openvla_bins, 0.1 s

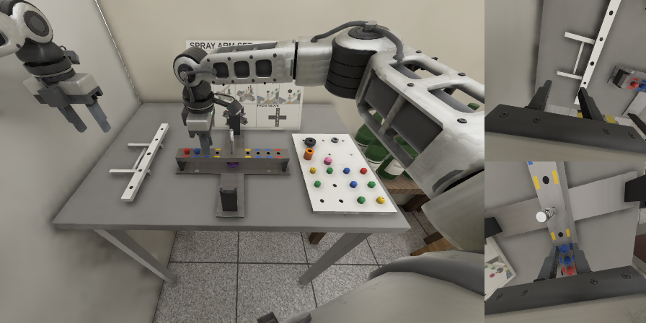R -98 -44 513, -1 69 73, -1 73 -69, 28. L -374 -88 456, 0 69 72, 100 0 -1, 52. Base. Head -20 46. Camera 418, 0 -69 -72

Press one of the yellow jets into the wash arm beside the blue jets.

143 138 118 128 128 128 65 128 128 128 128 128 128 120 128 128 128 128 128
